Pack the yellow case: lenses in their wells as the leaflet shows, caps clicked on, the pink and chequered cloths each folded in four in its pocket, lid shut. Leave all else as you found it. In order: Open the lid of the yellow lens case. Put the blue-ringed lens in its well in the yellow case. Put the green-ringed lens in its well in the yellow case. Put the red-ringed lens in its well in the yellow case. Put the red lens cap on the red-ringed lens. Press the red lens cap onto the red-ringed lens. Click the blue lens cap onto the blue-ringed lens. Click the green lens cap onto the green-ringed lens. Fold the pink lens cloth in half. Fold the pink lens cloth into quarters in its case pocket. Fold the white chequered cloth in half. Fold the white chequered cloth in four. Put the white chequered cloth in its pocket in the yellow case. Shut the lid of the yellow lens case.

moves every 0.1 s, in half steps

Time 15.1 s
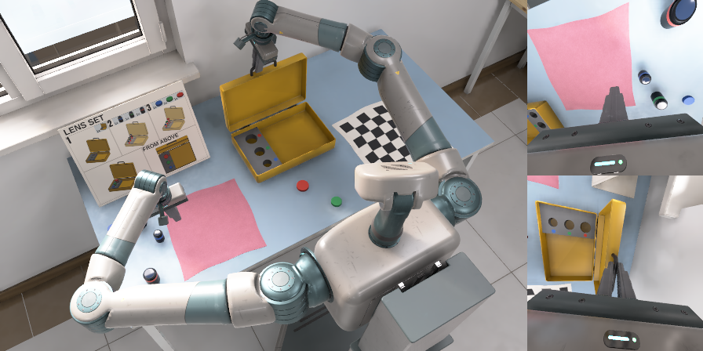C557 R483789542488597523454474585010e568737491 L415838424505599511410510458000e397771333

R483502527 L404498450474488511500
R492500512 L429498461480490509500
L459498476
hold
L497498497
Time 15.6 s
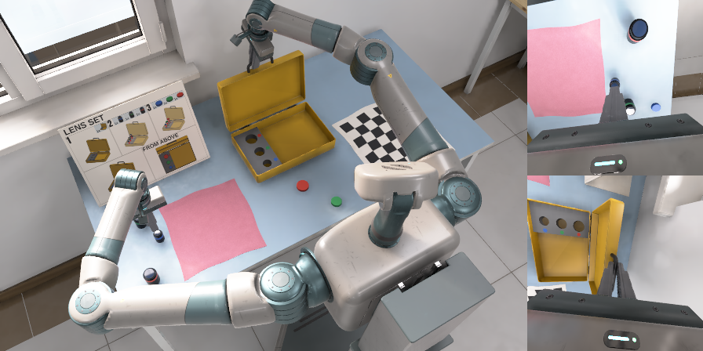C557 R482789544488596524455473585009e566737491 L403838418501600500412501453000e397771333

hold
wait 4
L503498501
hold
hold
hold
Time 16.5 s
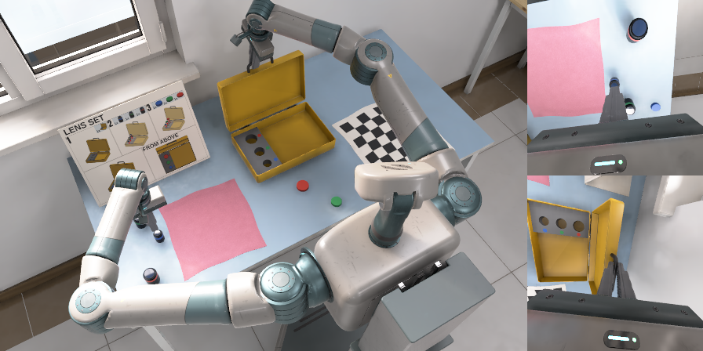C557 R482789545488596524455473585009e566737491 L403839418501600500412501453000e397771333

R501496497501500502520 L504498498501500502540
R502492495 L504500498501500502540
R505484496 L504518498501500502539e500498504
R507474495 L506536499e500504511
R508460492 L506546499e501516508
